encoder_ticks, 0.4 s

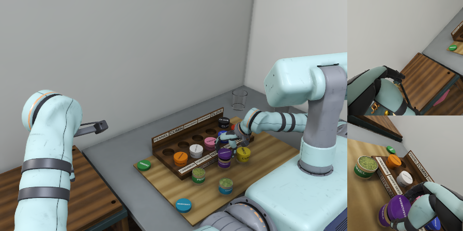R joints 42 60 -38 130 72 -94 78, 443 -180 81, 0 0 -100, 96 29 0, 46, tips 13 12 104, 18 71 105, 3 70 105. L joints -4 100 52 109 135 -112 63, 373 418 384, 0 0 -100, -100 0 0, 81, tips 13 10 103, 18 -89 104, 3 -90 105. Torso joints 255. Base. Camera -175 517 810, 69 -50 -52, -60 -80 -2
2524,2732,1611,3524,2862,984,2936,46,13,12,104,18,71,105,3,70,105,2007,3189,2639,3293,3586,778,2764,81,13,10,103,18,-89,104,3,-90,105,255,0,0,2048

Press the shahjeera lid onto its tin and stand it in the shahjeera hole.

2498,2723,1606,3511,2823,1015,2911,31,15,42,96,17,50,102,4,59,103,2007,3189,2639,3292,3586,778,2764,81,13,10,103,18,-89,104,3,-90,105,255,0,0,2048
